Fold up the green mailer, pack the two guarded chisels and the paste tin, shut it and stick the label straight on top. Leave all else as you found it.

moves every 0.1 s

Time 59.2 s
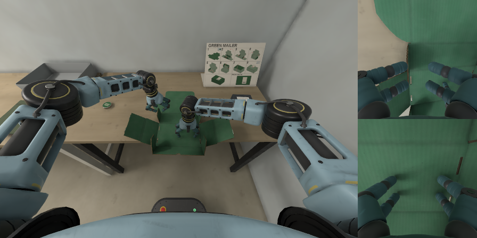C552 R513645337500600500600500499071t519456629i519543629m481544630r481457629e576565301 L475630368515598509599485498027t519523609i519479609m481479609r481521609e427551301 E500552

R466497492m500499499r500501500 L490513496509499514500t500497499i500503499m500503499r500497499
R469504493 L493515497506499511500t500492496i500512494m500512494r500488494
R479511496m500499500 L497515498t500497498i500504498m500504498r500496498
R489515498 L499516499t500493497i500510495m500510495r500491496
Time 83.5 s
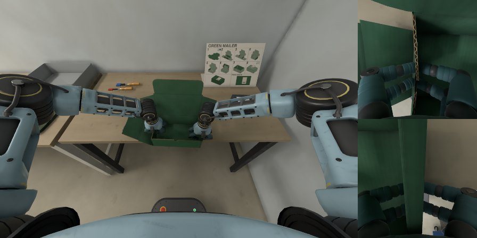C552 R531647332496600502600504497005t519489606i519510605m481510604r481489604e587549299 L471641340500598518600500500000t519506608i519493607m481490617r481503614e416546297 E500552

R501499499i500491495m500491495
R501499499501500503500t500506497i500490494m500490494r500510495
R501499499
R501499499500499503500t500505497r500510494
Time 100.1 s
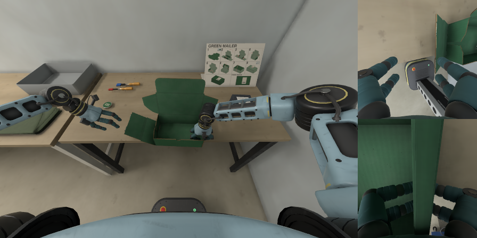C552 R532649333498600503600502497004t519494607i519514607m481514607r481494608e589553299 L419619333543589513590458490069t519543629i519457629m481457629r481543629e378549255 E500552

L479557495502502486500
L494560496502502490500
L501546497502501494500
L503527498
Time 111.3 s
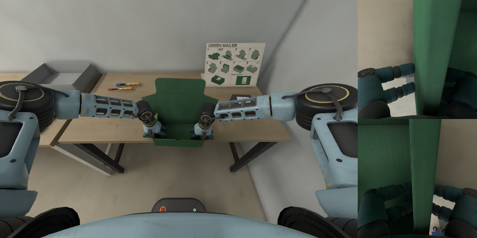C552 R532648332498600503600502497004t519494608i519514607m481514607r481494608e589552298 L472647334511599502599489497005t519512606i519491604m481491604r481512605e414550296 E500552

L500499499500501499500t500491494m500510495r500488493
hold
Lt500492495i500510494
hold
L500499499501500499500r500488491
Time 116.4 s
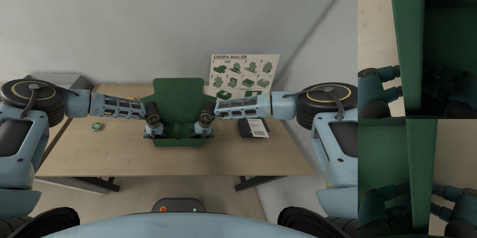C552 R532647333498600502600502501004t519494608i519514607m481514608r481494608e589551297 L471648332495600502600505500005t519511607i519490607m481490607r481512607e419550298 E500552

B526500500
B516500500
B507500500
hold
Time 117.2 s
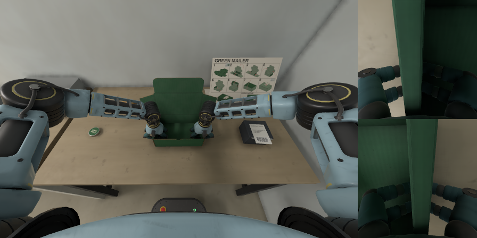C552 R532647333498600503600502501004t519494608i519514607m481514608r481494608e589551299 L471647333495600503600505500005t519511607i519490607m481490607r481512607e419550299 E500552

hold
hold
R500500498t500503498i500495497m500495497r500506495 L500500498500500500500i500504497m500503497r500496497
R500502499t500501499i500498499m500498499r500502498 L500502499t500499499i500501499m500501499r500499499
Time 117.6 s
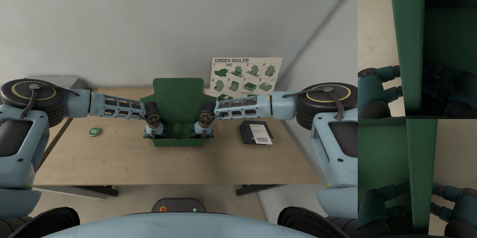C552 R532647333498600503600502501004t519494608i519514607m481515608r481494608e589551299 L471647332495600502600505500005t519511607i519490607m481490607r481512607e419550299 E500552

R500504499t500499500i500501500m500501500r500499500 L500504499t500501500i500499500m500499500r500501500
R500502499t500497500i500503500m500503500r500497500 L500502499t500503500i500497500m500497500r500503500
R500490498t500495500i500505500m500505500r500495500 L500488498t500505500i500495500m500495500r500505500
R500476497t500481501i500515505m500515505r500480500 L500473497t500515503i500483503m500483503r500515504
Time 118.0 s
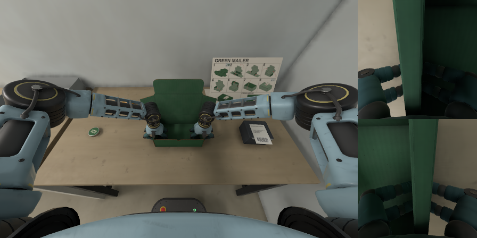C552 R532647333498600502600502501011t519490608i519517608m481517608r481491609e589552298 L471648332494600502600506500011t519514607i519487607m481487607r481515607e419550299 E500552

R500465497t500476507i500519512m500519512r500473506 L499461496t500518508i500481508m500481508r500519509
R501460496t500482507i500514509m500514508r500480507 L498454496501500500500r500514508
R505456495501500500500i500505503m500505503r500490505 L492449494502500498500t500507505m500491505r500508505
R511454493501500499500i500500499 L483444491503500497500
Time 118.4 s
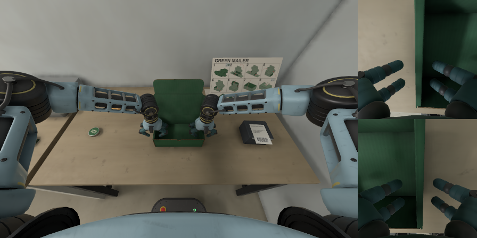C552 R532635332498600503600502501049t519468615i519533617m481533617r481469615e593546297 L470634331495600503600505500045t519531615i519470615m481470615r481531615e414543296 E500552

R521451491502500499500 L470444489503500496500i500498501
R530451489503500498500 L457448487503500496500e452478461
R541457489e537479469 L446457487e450486455
R550464489502500499500 L438466488e451494451
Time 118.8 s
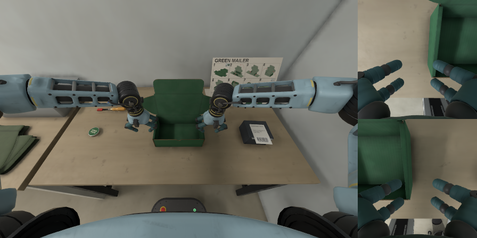C552 R539622330499600506600501501048t519468616i519532616m481532616r481468615e603538289 L461619329499600507600501501048t519532616i519468615m481468615r481532616e399535284 E500552

R557472490 L433473488e455502449
R560476491 L431476489e458512447
R562479491 L430477489e463520447
R563480491 L433479489e470520450
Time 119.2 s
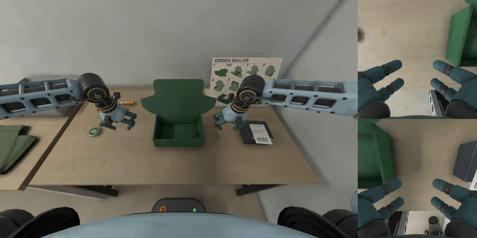C552 R559612327499600508600501501048t519468616i519532616m481532616r481468615e616537275 L438609325501600508600499500048t519532616i519468615m481468615r481532616e384538267 E500552

R563480490 L450485491
R560482490 L471492494
R544487493
hold
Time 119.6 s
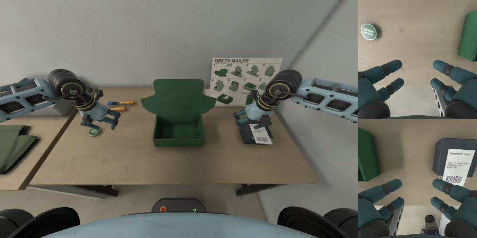C552 R577606325499600508600501501048t519468616i519532616m481532616r481468615e625541261 L425605323501600507600499500048t519532616i519468615m481468615r481532616e380542258 E500552

hold
R503499499
hold
hold
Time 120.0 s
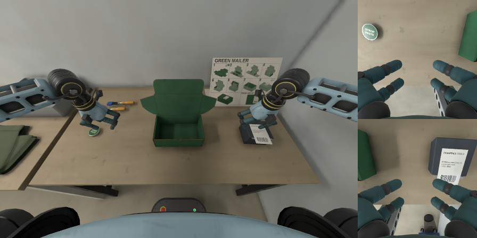C552 R580605325499600507600500501048t519468616i519532616m481532616r481468615e626541260 L425605323500600507600500501048t519532616i519468615m481468615r481532616e380542258 E500552

hold
hold
R501500499
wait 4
Lt500505505i500495505m500495505r500505505
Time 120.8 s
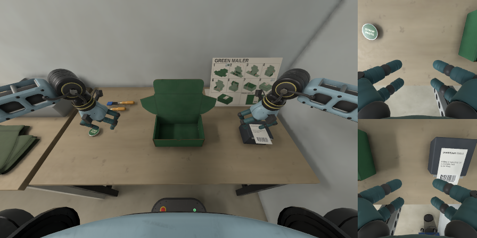C552 R580605325500600507600500501048t519468616i519532616m481532616r481468615e626541260 L425605323500600507600500501048t519532616i519468615m481468615r481532616e380542258 E500552

Lt500515512i500484512m500484512r500516512
Lt500526514i500473515m500473515r500527515
Lt500525510i500473511m500472511r500528511
Li500483506m500483506r500517506
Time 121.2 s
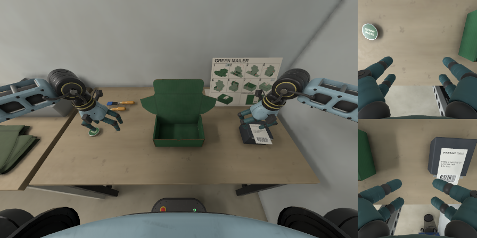C552 R580605325500600507600500501048t519468616i519532616m481532616r481468615e626541260 L425605323500600507600500501096t519557630i519444630m481445630r481556630e380542258 E500552

Lt500509501i500490501m500489501r500511501
Li500495500
hold
Lm500499500
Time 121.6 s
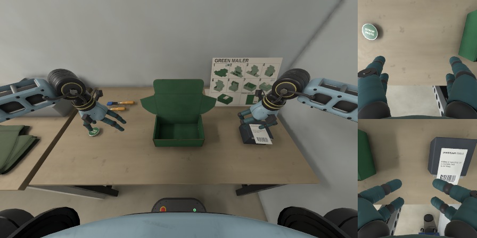C552 R580605325500600507600500501048t519468616i519532616m481532616r481468615e626541260 L425605323500600507600500501112t519566631i519434631m481434631r481566631e380542258 E500552

Rt500495505i500505505m500505504r500495505
Rt500485512i500516512m500516512r500484513
Rt500474515i500527515m500527515r500473515
Rt500475510i500528511m500528511r500472511
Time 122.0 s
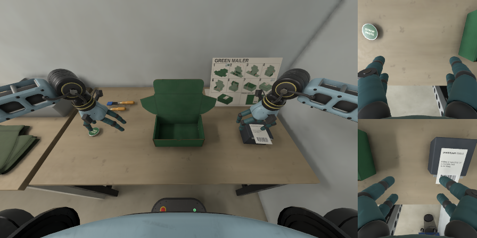C552 R580605325500600507600500501087t519447630i519551629m481551629r481449629e626541260 L425605323500600507600500501112t519566631i519434631m481434631r481567631e380542258 E500552

Ri500517505m500517505r500483505
Rt500491500i500510500m500510500r500490500
Rr500496500
Ri500503500m500503500r500497500
R500500499 L500500499
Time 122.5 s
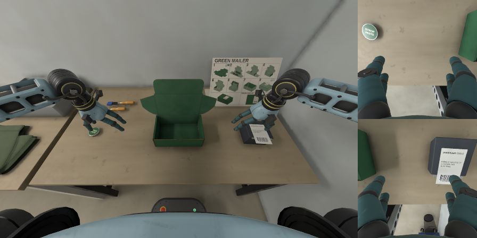C552 R580605325500600507600500501112t519434631i519565631m481565631r481435631e626541260 L425605323500600507600500501112t519566631i519434631m481434631r481567631e380542258 E500552

R500505499e499504502 L500505499e500505501
R500513499e499511502 L500513499e500513501
R500521499e499519502 L500521499e500520501
R500525499e499523502 L500525499e500524501
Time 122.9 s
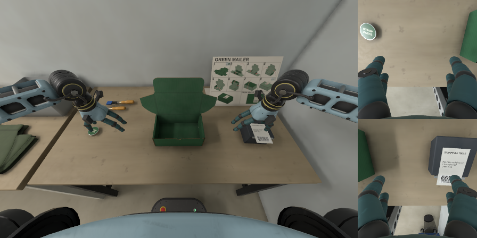C552 R580606325500600507600500501112t519434631i519566631m481566631r481434631e626542260 L425606323500600507600500501112t519566631i519434631m481434631r481567631e380542258 E500552

R500522499e499523501 L500522499e500523501
R500514499e499517501 L500514499e500517500
hold
hold
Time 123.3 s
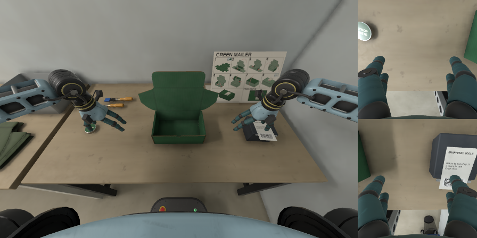C552 R580605325500600507600500501112t519434631i519566631m481566631r481434631e626541259 L425605323500600507600500501112t519566631i519434631m481434631r481567631e380542258 E500552

hold
hold
L515501489
L530501478
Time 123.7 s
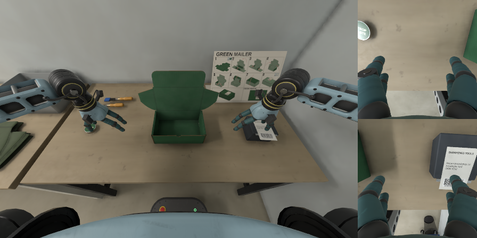C552 R580605325500600507600500501112t519434631i519566631m481566631r481434631e626541260 L427605322500600507600500501112t519566631i519434631m481434631r481567631e380542258 E500552

L542500469
L543500467
L532500475
hold
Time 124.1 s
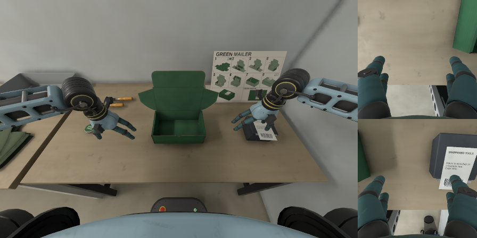C552 R580605325500600507600500501112t519434631i519566631m481566631r481434631e625541260 L439605313499600507600501501112t519566631i519434631m481434631r481567631e380541261 E500552

hold
L502500498500499499500
hold
hold
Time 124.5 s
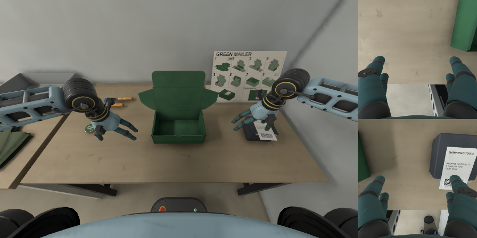C552 R580605325500600507600500501112t519434631i519566631m481566631r481434631e626541260 L440606312500600507600500501112t519566631i519434631m481434631r481567631e381541261 E500552

hold
B504500496
B514501485
B527502471
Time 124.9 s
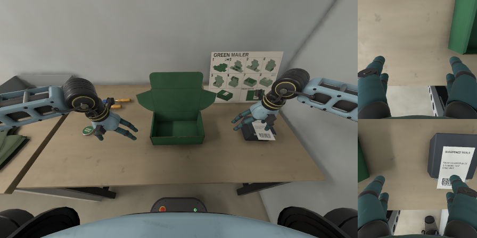C552 R580605326500600508600500501112t519434631i519566631m481566631r481434631e625541262 L440605313500600508600500501112t519566631i519434631m481434631r481567631e381541260 E500552

B537503461
B540503459
B535503465
B522502477
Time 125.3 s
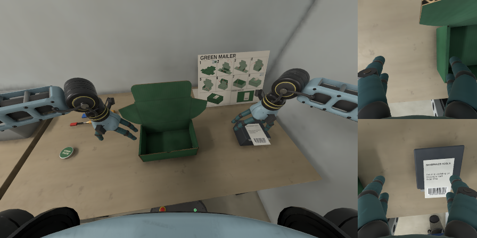C553 R580606324500600506600500501112t519434631i519566631m481566631r481434631e625541257 L440606312500600506600500501112t519566631i519434631m481434631r481567631e381540257 E500552

L500497493
hold
hold
hold
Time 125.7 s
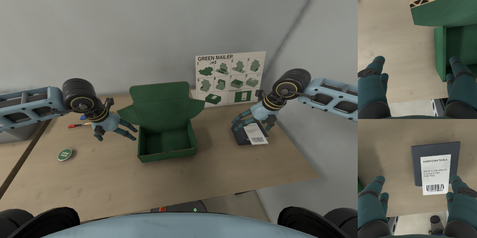C552 R580605325500600508600500501112t519434631i519566631m481566631r481434631e626542261 L440605313500600508600500501112t519566631i519434631m481434631r481567631e381541262 E500552

hold
hold
hold
hold
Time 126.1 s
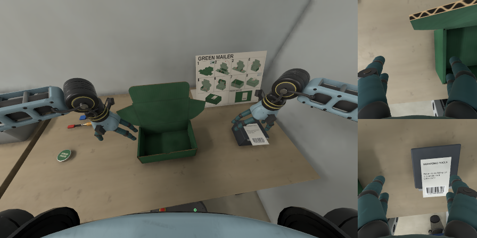C552 R580605325500600507600500501112t519434631i519566631m481566631r481434631e626541259 L440606312500600507600500501112t519566631i519434631m481434631r481567631e381541261 E500552

hold
hold
hold
L488503512501488499500t500491500i500510500m500510500r500490500
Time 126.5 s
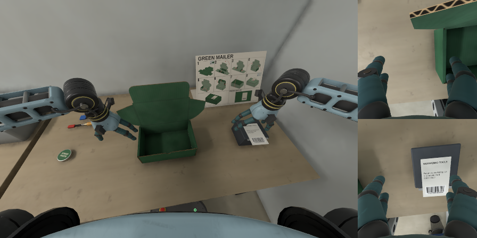C552 R580605325500600507600500501112t519434631i519566631m481566631r481434631e626541260 L440606313500600507600500502112t519566631i519434631m481434631r481566631e381541261 E500552

L475505524501476498500t500488500i500512500m500512500r500487500
L465508534501466497500t500489500i500511500m500511500
L461509538501463496500t500490499i500510499m500510499r500490499
L461509540502462496500t500490499i500511499m500511499r500490499
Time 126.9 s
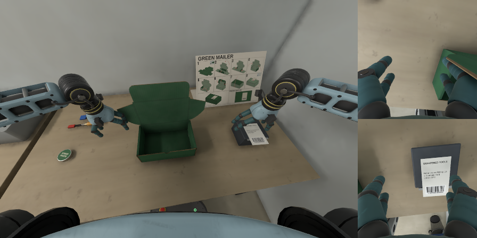C552 R580605325500600507600500501112t519434631i519566631m481566631r481434631e626541260 L430608323501600508593496536086t519551631i519448631m481448631r481552631e380542260 E500552

L461509540502461497500t500489500i500511500m500511500r500489500
L460509540502461497500t500488500i500512500m500512500r500488500
L460509540502461497500t500488500i500512500m500512500r500488500e507499515
L460509540503461497500t500494500i500511500m500511500r500489500e508497516
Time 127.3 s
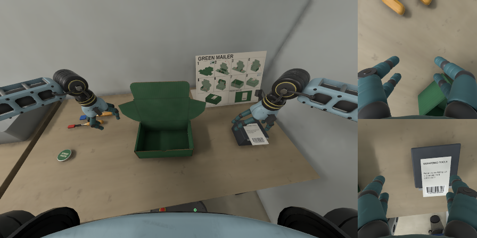C552 R580605325500600507600500501112t519434631i519566631m481566631r481434631e626541260 L417611336501600510570492571058t519536631i519462631m481462631r481539631e382543263 E500552

L461509540503461497500t500495500i500505500m500505500r500495500
L461509541503461498500t500497500i500504500m500505500r500495500
L461509540502461497500t500495499i500505499m500505499r500495499
L461509541502461497500t500499500i500502500m500502500r500497500
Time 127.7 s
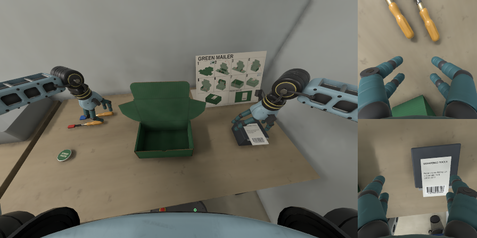C552 R580605325500600507600500501112t519434631i519566631m481566631r481434631e626541259 L405615349500599512533489594048t519532631i519467631m481468631r481532631e385543269 E500552

L461508540502461497500t500495499i500508499m500508499r500492499
L461508541502461497500t500501500i500500501m500499500r500501500
L463508538503463498500i500499500m500499500
L474506528502473499500r500503500
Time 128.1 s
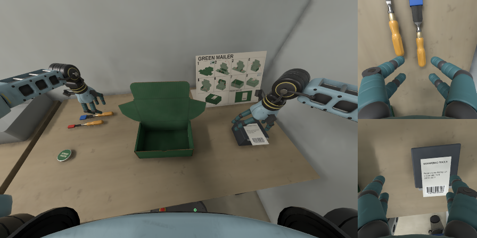C552 R580605325500600507600500501112t519434631i519566631m481566631r481434631e626541259 L392617362499599512492488599047t519532631i519469631m481469631r481532631e391545279 E500552

L486503515502484499500
hold
hold
hold
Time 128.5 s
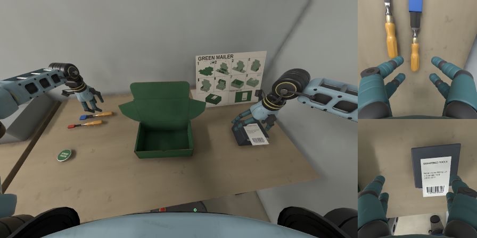C552 R580605324500600507600500501112t519434631i519566631m481566631r481434631e626541259 L390618365498599513482486597048t519532631i519468631m481468631r481532631e394546282 E500552

hold
L500512501t500495500i500505500m500505500r500495500
L500524502
L500533502
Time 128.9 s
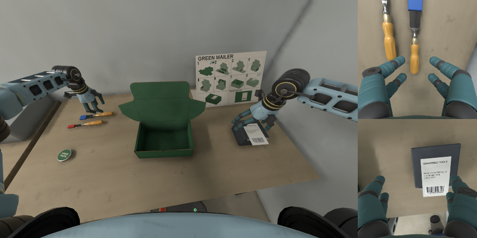C552 R580605325500600507600500501112t519434631i519566631m481566631r481434631e626541259 L390622365498599513482486597041t519528631i519471631m481472631r481529631e395548283 E500552

L501535502t500499500
L500531501t500495499i500509498m500509498r500491498
L500526500t500498500i500504500m500503500r500497500
L500522499t500493499i500511498m500510498r500490498
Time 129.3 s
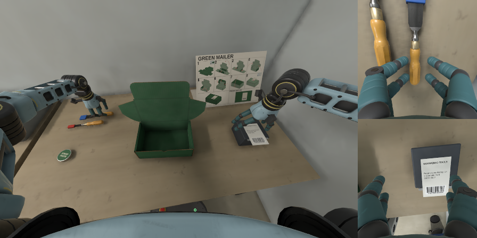C552 R580605324500600507600500501112t519434631i519566631m481566631r481434631e626541259 L390632366498599513482487598032t519525630i519477630m481477630r481523630e398553286 E500552

L501519499t500501501i500497501m500497501r500503501
L501513499i500496501
hold
hold
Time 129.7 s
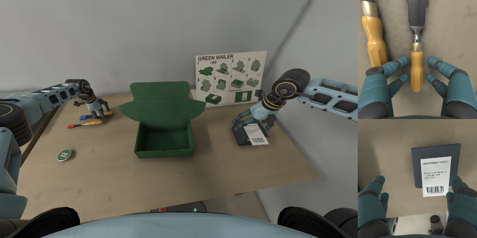C552 R580605325500600507600500501112t519434631i519566631m481566631r481434631e626541259 L390636366498599514482486597033t519526631i519476631m481476631r481525631e399556287 E500552

hold
Li500497501
Li500496501m500497501
Lt500495500i500504501m500504501r500495500
hold
Lt500495500i500504500m500505500
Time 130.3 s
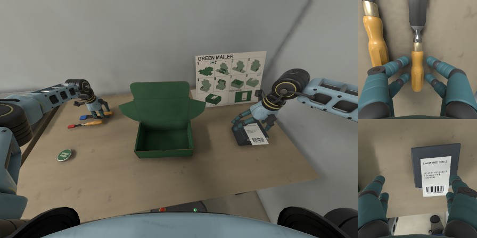C552 R580605325500600507600500501112t519434631i519566631m481566631r481434631e625541260 L390636366498599513482487598028t519523631i519478631m481477631r481523631e399556287 E500552

Lt500495500i500505500m500506500r500495500
Lt500495500i500505500m500506500r500495500
Lt500495500i500505500m500505500
Lt500495500i500505500m500501500r500501500
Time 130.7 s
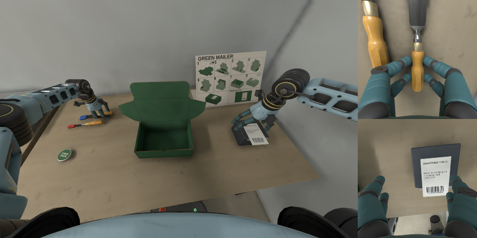C552 R580605325500600507600500501112t519434631i519566631m481566631r481434631e625541260 L390636366498599513482487598017t519517631i519483631m481482631r481519631e399556287 E500552

Lt500499500i500505500r500501500
Lt500496499i500506498m500507498r500493498
Lt500487494i500519491m500521491r500479492
Lt500479489i500529483m500531483r500468484
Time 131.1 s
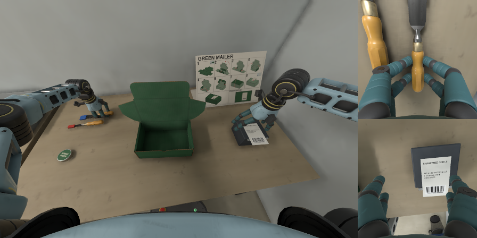C552 R580605325500600507600500501112t519434631i519566631m481566631r481434631e626541260 L390637366498599513482486597013t519515631i519486631m481484631r481518631e399556287 E500552

Lt500477488i500532481m500534481r500466482
Lm500533481
Lt500479490i500532481r500468482
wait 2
L500490499
L500479499
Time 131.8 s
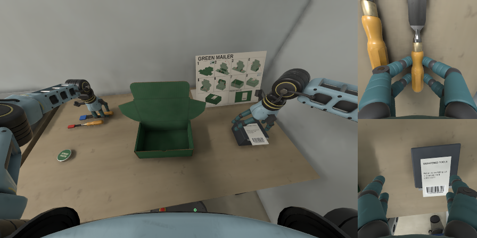C552 R580605325500600507600500501112t519434631i519566631m481566631r481434631e626541259 L390636366498599513482486597012t519514630i519486631m481484631r481517630e399556287 E500552

L502460497
L507448493499501500500e490471491
L521448482497502500500
L535458471495504500500
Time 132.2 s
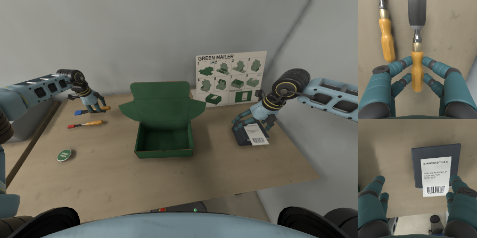C552 R580605324500600507600500501112t519434631i519566631m481566631r481434631e626541259 L392623364498599513483487598012t519514630i519486631m481484631r481517630e395548283 E500552

L546470462493505500500
L552478457492505499500
L552483452491505499500
L550486448492505499500
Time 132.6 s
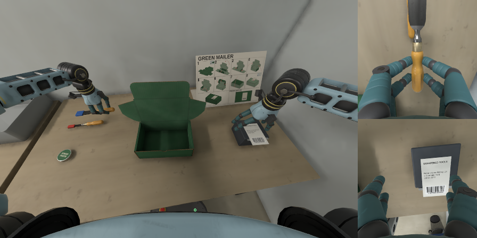C552 R580605325500600507600500501112t519434631i519566631m481566631r481434631e626541259 L405615354499600507487493599012t519514630i519486631m481484631r481517630e390541276 E500552

L545490443494505499500
L540493438495504499500
L537496436497503499500
L538497437499502499500e486501474
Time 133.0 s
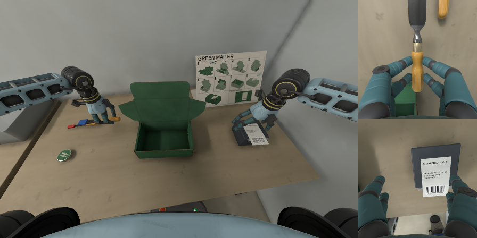C552 R580605325500600507600500501112t519434631i519566631m481566631r481434631e626541259 L421612334500600501493499600012t519514630i519486631m481484631r481517630e384541268 E500552

L547499450503502500500
L557499464505502500500
L566499482507501500500
L571499495509501500500
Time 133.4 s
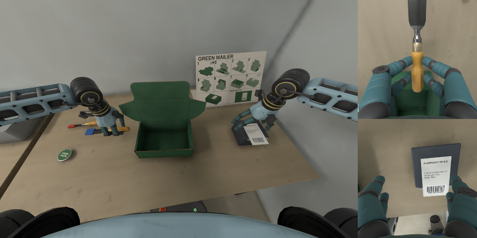C552 R580605325500600507600500501112t519434631i519566631m481566631r481434631e626541260 L437611322499600507494493600012t519514630i519486631m481484631r481517630e384540266 E500552

L573499502510500500500e534483545
L574499505511500499500e542484548
L574499506511500499500e548486548
L574500506511500499500e553488546
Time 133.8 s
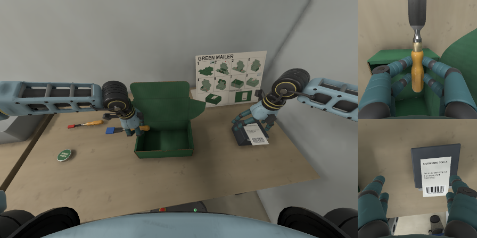C552 R580605325500600507600500501112t519434631i519566631m481566631r481434631e625541259 L460611324498598518494482598012t519514630i519486631m481484631r481517630e395534281 E500552

L574500506511501499500e558491543
L574500506511501499500e563493539
L574501506511501500500
L570505507510500500500
